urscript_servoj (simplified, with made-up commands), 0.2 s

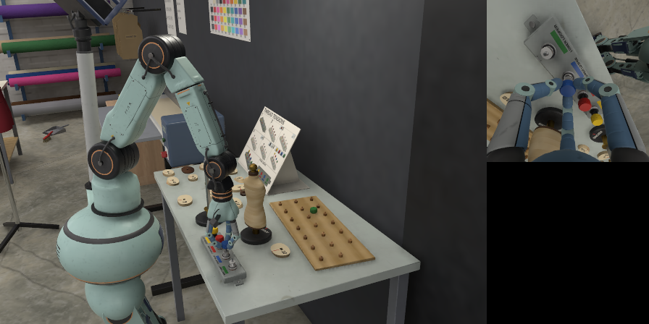R joints 42 24 132 6 21 -163, 264 -245 74, 0 0 -100, -43 91 0, 21, tips 0 -18 146, 16 9 146, -17 9 146. Torso joints 321. Base. Camera -75 -1384 782, 32 88 -35, 93 -35 -5
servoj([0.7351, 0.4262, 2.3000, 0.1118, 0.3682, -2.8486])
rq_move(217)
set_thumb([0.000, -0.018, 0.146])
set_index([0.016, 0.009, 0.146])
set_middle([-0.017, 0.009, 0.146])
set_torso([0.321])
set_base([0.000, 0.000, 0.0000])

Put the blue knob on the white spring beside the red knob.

servoj([0.7342, 0.4383, 2.3000, 0.1154, 0.3562, -2.8515])
rq_move(245)
set_thumb([0.000, -0.009, 0.142])
set_index([0.002, 0.003, 0.140])
set_middle([-0.004, 0.001, 0.139])
